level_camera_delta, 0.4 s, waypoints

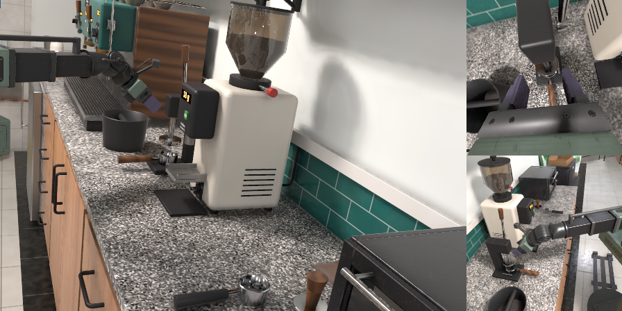R -212 357 1539, 69 65 31, 41 0 -91, 60. Base. Camera 583, 5 30 95, 99 -15 0

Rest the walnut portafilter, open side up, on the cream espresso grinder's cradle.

R500597500 B500500500
